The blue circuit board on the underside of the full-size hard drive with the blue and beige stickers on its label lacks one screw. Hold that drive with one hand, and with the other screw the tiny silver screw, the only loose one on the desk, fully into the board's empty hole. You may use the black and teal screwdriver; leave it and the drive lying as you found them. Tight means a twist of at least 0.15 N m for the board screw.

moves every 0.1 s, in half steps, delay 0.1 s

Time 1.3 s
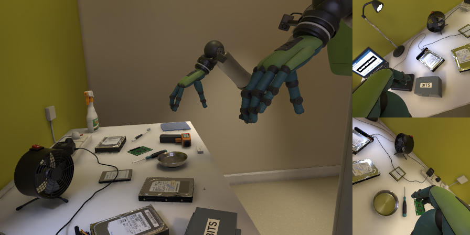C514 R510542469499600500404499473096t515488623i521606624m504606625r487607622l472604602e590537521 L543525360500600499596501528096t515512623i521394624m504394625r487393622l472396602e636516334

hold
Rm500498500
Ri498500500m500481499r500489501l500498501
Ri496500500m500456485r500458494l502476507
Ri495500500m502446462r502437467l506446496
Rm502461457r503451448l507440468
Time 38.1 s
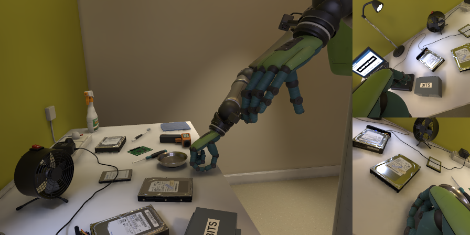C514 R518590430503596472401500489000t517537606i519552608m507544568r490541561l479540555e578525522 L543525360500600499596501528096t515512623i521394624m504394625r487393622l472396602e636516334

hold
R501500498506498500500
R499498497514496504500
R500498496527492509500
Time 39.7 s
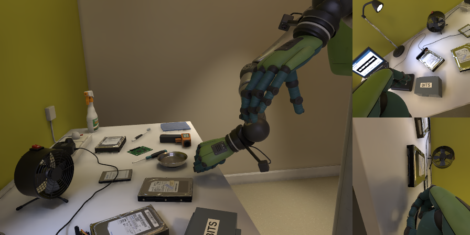C514 R517590431468572562410499456000t517537606i519552608m507544568r490541561l479540555e573519488 L543525360500600499596501528096t515512623i521394624m504394625r487393622l472396602e636516334

R501510498
R500508500
hold
R500502500
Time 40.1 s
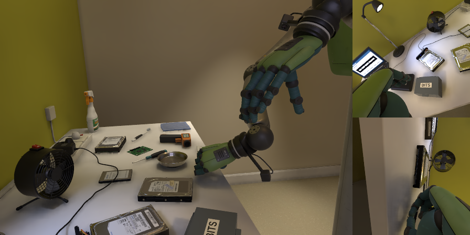C514 R518592431465565567412500453000t517537606i519552608m507544568r490541561l479540555e575520484 L543525360500600499596501528096t515512623i521394624m504394625r487393622l472396602e636516334

hold
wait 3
R500502500
hold
hold
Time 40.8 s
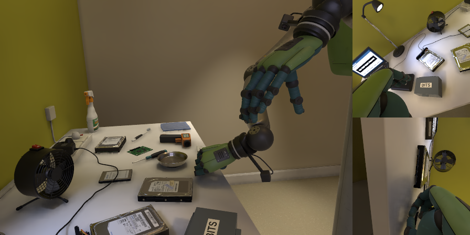C514 R518592431465566567412500453000t517537606i519552608m507544568r490541561l479540555e575520484 L543525360500600499596501528096t515512623i521394624m504394625r487393622l472396602e636516334

hold
hold
R500502500
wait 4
R501502498
hold
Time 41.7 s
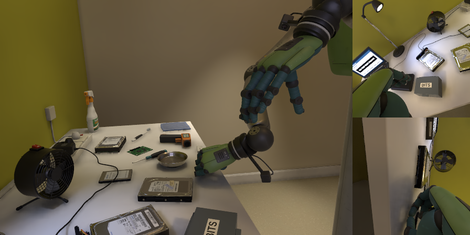C514 R518592431465566567412500453000t517537606i519552608m507544568r490541561l479540555e575521484 L543525360500600499596501528096t515512623i521394624m504394625r487393622l472396602e636516334

R500500500
hold
hold
hold
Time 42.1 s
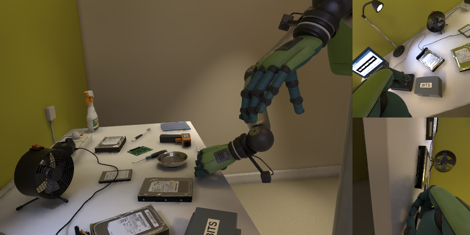C514 R518592431465566567412500453000t517537606i519552608m507544568r490541561l479540555e575521483 L543525360500600499596501528096t515512623i521394624m504394625r487393622l472396602e636516334

R500502500
hold
hold
R500502500489500495500e489492517
R499502502477500488500
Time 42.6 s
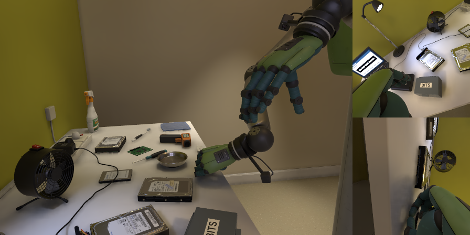C514 R518593431465566567411500453000t517537606i519552608m507544568r490541561l479540555e576521483 L543525360500600499596501528096t515512623i521394624m504394625r487393622l472396602e636516334

R498502504474500485500
R501502503475500487500
R501502503484500491500
R499502502
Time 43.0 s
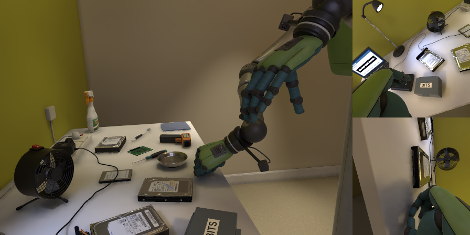C514 R518593430472579554411500454000t517537607i519552608m507544568r490541561l479540555e572519492 L543525360500600499596501528096t515512623i521394624m504394625r487393622l472396602e636516334

hold
hold
R499502502488500493500
R499504502475500487500
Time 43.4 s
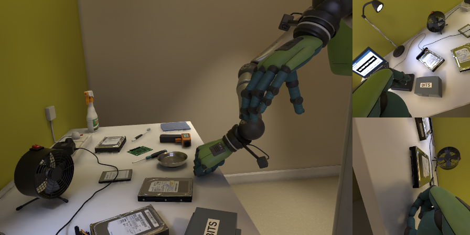C514 R518593430473581552411500454000t517537606i519552608m507544568r490541561l479540555e572519493 L543525360500600499596501528096t515512623i521394624m504394625r487393622l472396602e636516334

R500504506469500485500
R500502504472500484500
R498502504482500490500
hold
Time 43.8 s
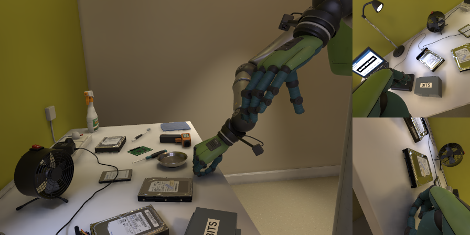C514 R518593430482592534411500454000t517537606i519552608m507544568r490541561l479540555e571520503 L543525360500600499596501528096t515512623i521394624m504394625r487393622l472396602e636516334

hold
R500500500
R500498500498500499500
R499494502492500494500
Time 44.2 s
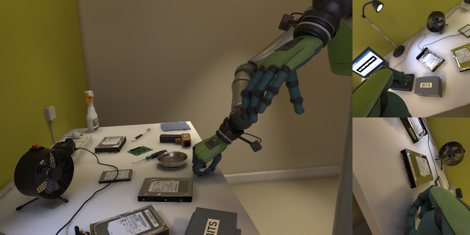C514 R518593430483593532411500454000t517537606i519551608m507544568r490541561l479540555e571520504 L543525360500600499596501528096t515512623i521394624m504394625r487393622l472396602e636516334

R498490504484500491500
R498490506477500488500e495492537
R498494504471500486500
R496494505471500486500
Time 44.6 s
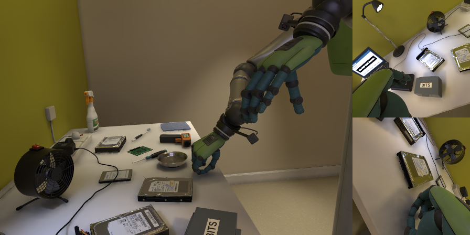C514 R518591430489597521411500453000t517537606i519552608m507544568r490541561l479540555e571519510 L543525360500600499596501527096t515512623i521394624m504394625r487393622l472396602e636516334

R498496504474500485500
R498496504481500490500
R499498502489500495500
R499500502494500498500
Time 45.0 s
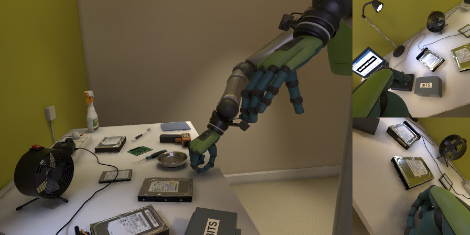C514 R518590431499600502411500454000t517537606i519552608m507544568r490541561l479540555e571519517 L543525360500600499596501528096t515512623i521394624m504394625r487393622l472396602e636516334

R500500500
hold
hold
Lt500501500i500498500
Lt500507497i500492496m500495498r500498499
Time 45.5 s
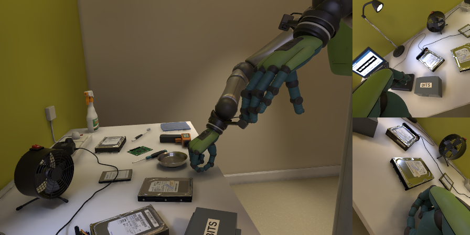C514 R518590431500600500411500454000t517537606i519552608m507544568r490541561l479540555e572519518 L543525360500600499596501528096t515512623i521394624m504394625r487393622l472396602e636516334

Lt498514492i500486492m500487492r500491495l500495497
Lt500519488i500481487m500484489r500488492l499491494
Lt500517488i500482486m500485489r500481486l498484486
Lt501510490i500489490l498484485
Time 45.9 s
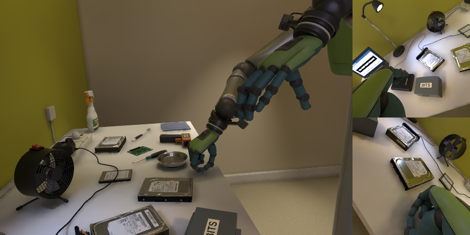C514 R518590431500600500411500454000t517537606i519552608m507544568r490541561l479540555e572519518 L543525360500600499596501528096t515529614i521379616m504379616r487383615l471389598e636516334

Li500494494m500492494r500490492
Lt500501498
Ll499497497
R500494500 L499502502499502502500t500495505i500508506m500508506r500507506l502506507
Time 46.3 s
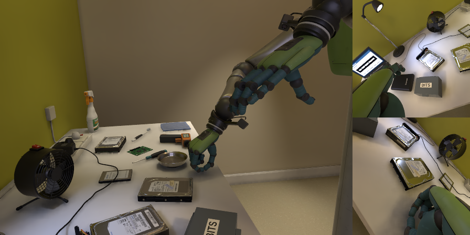C514 R518590431500600500411500454000t517537606i519552608m507544568r490541561l479540555e572519518 L543525360500600499596501528096t515536606i521370607m504370609r487370605l470376585e636516334

R500484500 L495506507497508501500t500489509i500513510m500513510r500512510l502510511
R500468506500498500500 L487514514494518504500t500489509i500512510m500513510r500512510l502510510
R497450516500496500500 L479520524491528507500t500491507i500505504m500505504r500506504l501505504
R496442535500490500500e488462549 L475526533487534510500t500496503i500501500m500501500r500504502l500502502
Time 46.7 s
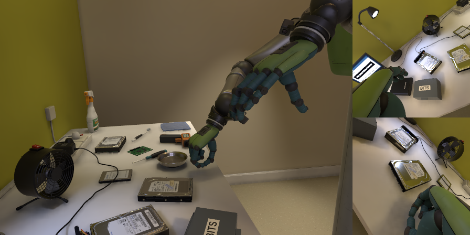C514 R518585432500600500412500453000t517537606i519552608m507544568r490541561l479540555e571518519 L541528362497600496598504518096t515525616i521382617m504382619r487381615l472386595e636517334

R495450559501482498500 L472530536486540512500t500497501i500506502m500503501
R494460576501476498500 L472532536486542512500t500507495i500502501m500502501
R494464580499474497500 L471532538486542512500t500502498i500501501r500501501
R494466580498474499500 L471532538486542512500t500497501i500498499
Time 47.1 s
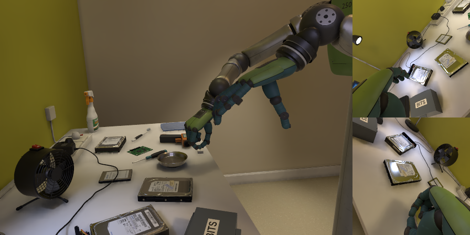C514 R517574445500600500420500440000t517537606i519552608m507544568r490541561l479540555e570509534 L535534369487598488598511487096t515525616i521386619m504385620r487384616l472387596e636518336

R494468582500474500500 L470532535486544512500t500485506i500505502m500504501
R494466582501476498500 L470532535486544512500t500501500i500500501m500500501
R494466582501476498500e517448562 L472534536486542512500t500502499i500499500m500499500
R493468578500476500500 L472532536486542512500t500494503i500503501m500502501
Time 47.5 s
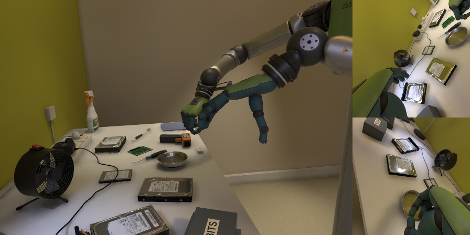C514 R515567463500600500433500426000t517537606i519552608m507544568r490541561l479540555e573499550 L528541377474595484587516454096t515520619i521386620m504386621r487385617l472387596e635519337

R495470574498476499500 L471532533486542512500t501500500i500499500m500500499
R497476559499480497500 L471532533486542512500t500502499m500499500
R496484540501488498500 L470532535486544512500i500498499
R499492519500494500500 L471534533486544512500
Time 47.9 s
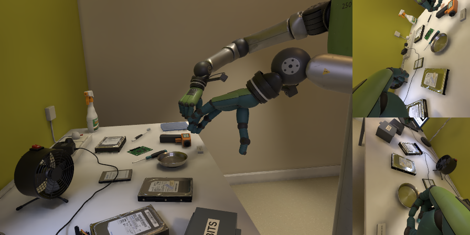C514 R514561477500600500445500416000t517537606i519552608m507544568r490541561l479540555e578491561 L521548385461591484566516427096t515520618i521385619m504385620r487385617l472387596e631518339

L471534533486542512500
L473532534486542512500
R500500500501500498500 L471530533486544512500
L471532533485544511500
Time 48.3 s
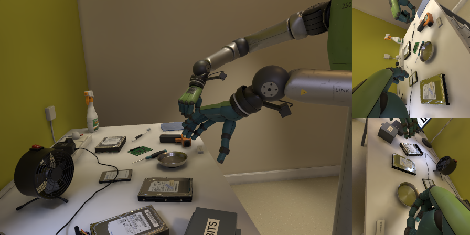C514 R514560479500600500446500416000t517537606i519552608m507544568r490541561l479540555e578491562 L514555393449585490538511408096t515521618i521386619m504385621r487385617l472387596e624517344

L468534534484542513500
L467544532486540512500
L462562528489536511500
L465568522492524508500
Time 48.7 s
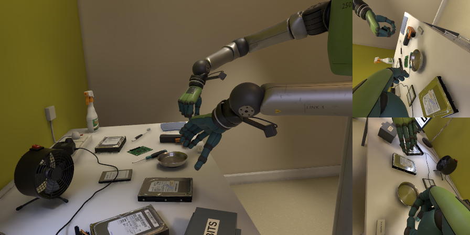C514 R514560479500600500446500416000t517537606i519552608m507544568r490541561l479540555e578490562 L506565400440580498507503400096t515521618i521386619m504385621r487385617l472387596e615517353

L473564512
L481552505497502501500
L487534501
L493520501
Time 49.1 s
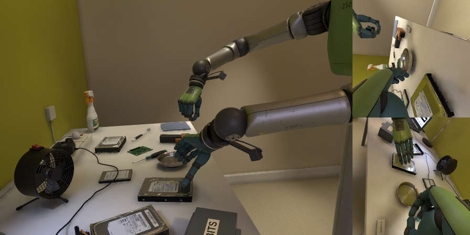C514 R514560479500600500446500416000t517537606i519552608m507544568r490541561l479540555e578490562 L500577403438579501499500400096t515521618i521386619m504385621r487385617l472387596e607518367

hold
hold
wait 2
L500504500
L498510499
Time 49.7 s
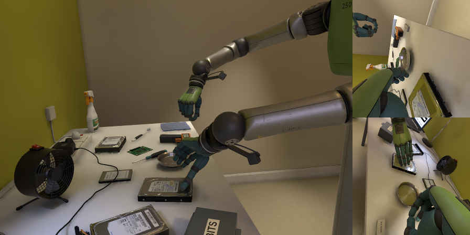C514 R514560479500600500446500416000t517537606i519552608m507544568r490541561l479540555e578490562 L500579403438579501499500400096t515521618i521386619m504385621r487385617l472387596e606518370

L498520499
L497526501
L499530502
L497528501
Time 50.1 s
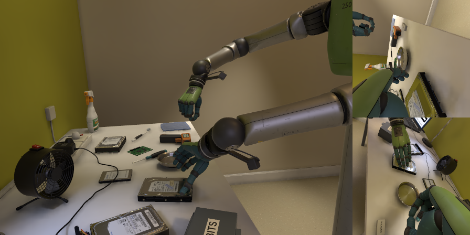C514 R514560479500600500446500416000t517537606i519552608m507544568r490541561l479540555e578490562 L499583403438579501499500400096t515521618i521386619m504385621r487385617l472387596e605518373

L497524501
L497520501
L500514500
L500506500
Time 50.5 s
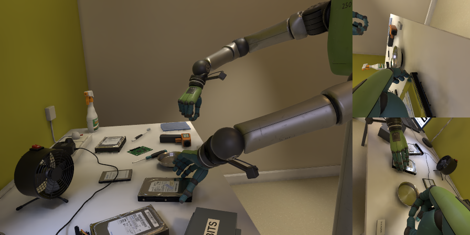C514 R514560479500600500446500416000t517537606i519552608m507544568r490541561l479540555e578490562 L499588403438579501499500400096t515521618i521386619m504385621r487385617l472387596e603517379

L500502500
hold
hold
Lt500498502i500502502m500504502r500503502l500503502
Lt500492505i500508505m500509505r500509505l500508506
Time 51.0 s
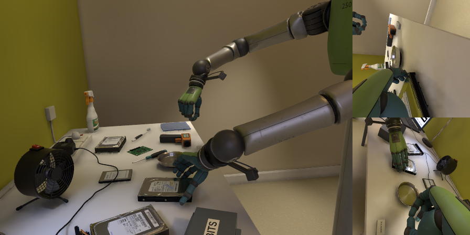C514 R514560479500600500446500416000t517537606i519552608m507544568r490541561l479540555e578490562 L499589403438579501499500400096t515521618i521386619m504385621r487385617l472387596e602517380

Lt500489505i500513506m500513504r500512504l500510507
Lt500492503i500505502m500503501r500507503l500506504
Lt500491502i500505501m500499499
Lt501474504i500513503m500503500
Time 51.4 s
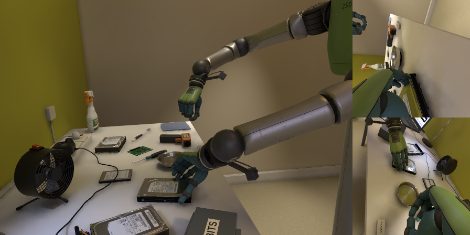C514 R514560479500600500446500416000t517537606i519552608m507544568r490541561l479540555e578490562 L499589403438579501499500400096t514513622i521393623m504394624r488395622l472397603e602517379

Lt502459502i500522505m500509501
Lt502459500i500524504m500510501
Lt502459501i499531505m500517502r500503500l500501501
Lt502461502i500530506r500507500l500504502
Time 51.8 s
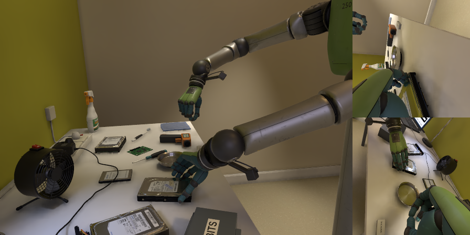C514 R514560479500600500446500416000t517537606i519552608m507544568r490541561l479540555e578490562 L499589403438579501499500400096t514506624i521394623m504393624r488395622l472398603e602517379

Lt502463503i500527506m500516502
Li500525505m500513501
Lt503461503i500525505m500512501
Lt504456503i500528505m499513501
Lt504452502i500529505m499514501
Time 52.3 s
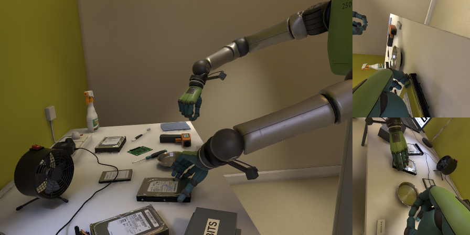C514 R514560479500600500446500416000t517537606i519552608m507544568r490541561l479540555e578490562 L499589403439579501499500400096t513510624i520394624m504395625r488402622l472402605e602517379

Lt505453502
Lt505452501i500530505
Lm500515501
L506506502
L513506505t505454502i500529505
L525506513t505456502m499514501
L534506517t506457502i501528505
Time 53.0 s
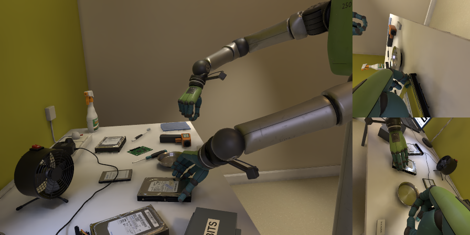C514 R514560479500600500446500416000t517537606i519552608m507544568r490541561l479540555e578490562 L500588404438579500499500400096t513509624i520394624m504395625r488402622l472402605e604519377

L542506520500502500500t506453502i501529505m499515501e542528457
L545508523e539524458
L546508524t505455502
L548508525t506453502i500530505
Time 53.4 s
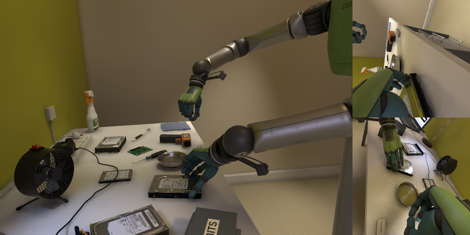C514 R514560479500600500446500416000t517537606i519552608m507544568r490541561l479540555e578490562 L507588408438579500499499400096t513509624i520394624m504395625r488402622l472402605e612525368

L548508525
L548508525503502499500
L547508522
L546508524500502500500
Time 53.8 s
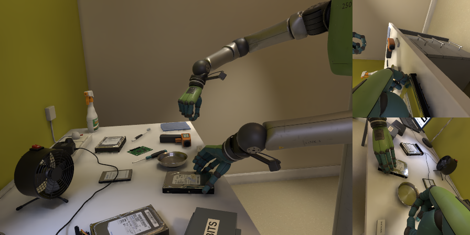C514 R514560479500600500446500416000t517537606i519552608m507544568r490541561l479540555e578490562 L517588413438579501498500400096t513510624i520395624m503395625r488402622l472402605e620528362

L546508524
L546508524
L545508521
L540508519
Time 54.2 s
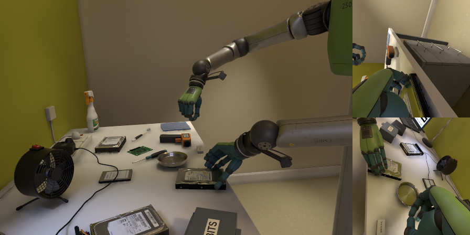C514 R514560479500600500446500416000t517537606i519552608m507544568r490541561l479540555e578490562 L526588418438578501498499400096t513510624i519395624m503395625r488402622l472402605e626531358

L532508516
L527508514501502498500
L519508510
L513508505
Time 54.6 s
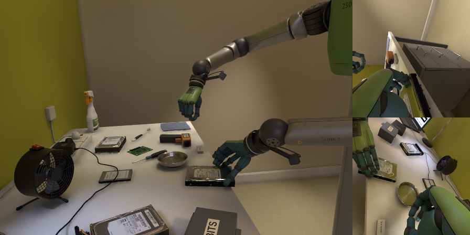C514 R514560479500600500446500416000t517537606i519552608m507544568r490541561l479540555e578490562 L533588422438579501497500400096t513510624i519395624m503395625r488402622l472402605e630532356

L507508503
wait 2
L504506502t503477504i501514504m500507501
L504504502t500499500i500501500m500499500
L504502500t500501500i500500499r500499500l500499499
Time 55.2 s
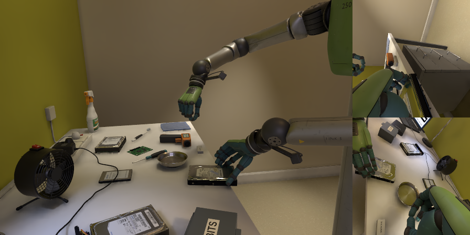C514 R514560479500600500446500416000t517537606i519552608m507544568r490541561l479540555e578490562 L534588422439579502497500400096t513510623i519393624m503395626r488402622l472402605e631532355

L503502499t500501500i500499499m500498499r500498500l500498499
Lm500497499r500497500l500497498
Lt500499500i501494497m500497498r500496500l500497498
Lt501503498i501492495m500495498r500489498l500493496
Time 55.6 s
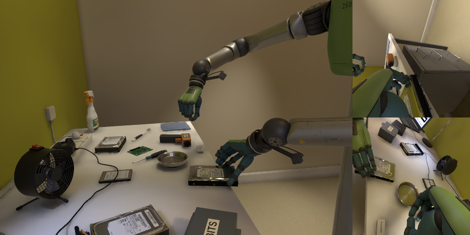C514 R514560479500600500446500416000t517537606i519552608m507544568r490541561l479540555e578490562 L535588423439579502497500400096t513515622i519393624m503393625r488399622l472399604e631533355

Lt502504497i502490493m501496498r500489497l500493496
Lt501503497i503491493m501497499r500492497l500495497
Lt502501499i502499498l500497498
Lt500499500i500503502
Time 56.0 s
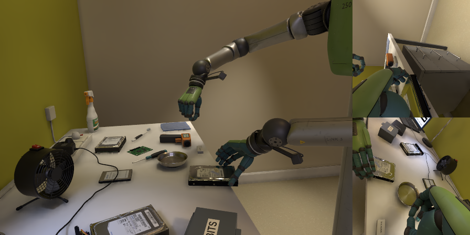C514 R514560479500600500446500416000t517537606i519552608m507544568r490541561l479540555e578490562 L535589422439579502497500400096t514520618i521384617m504388623r487388619l472392600e631533355

L500496500t501499500
L500486500i500503502
L498474499500498500500
L500458500503490497500
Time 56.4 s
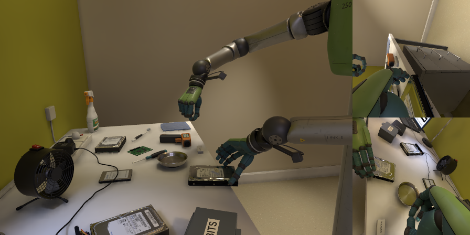C514 R514560479500600500446500416000t517537606i519552608m507544568r490541561l479540555e578490562 L535587422439579502497500400096t515518619i521388620m504388623r487387619l472391599e631532355

L502448501507480494500
L503462503512466492500
L505484504515454489500
L505494504516448487500
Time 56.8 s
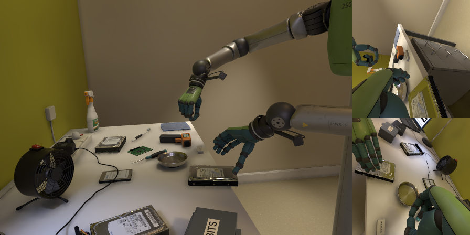C514 R514560479500600500446500416000t517537606i519552608m507544568r490541561l479540555e578490562 L536578423443582496517506402096t515518620i521388621m504388623r487387619l472391599e633533353

L503494503518448488500
L506494502518448488500
L506494502516448487500
L504494502516446487500
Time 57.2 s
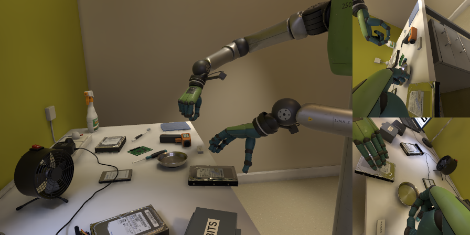C514 R514560479500600500446500416000t517537606i519552608m507544568r490541561l479540555e578490562 L537577423455588487554515417096t515518619i521388621m504388623r487387619l472391599e641542363

L504494502516446487500e522530566
L504496502516448487500e505514539
L504496502516450487500e490502518
L504494502516450487500e482496506
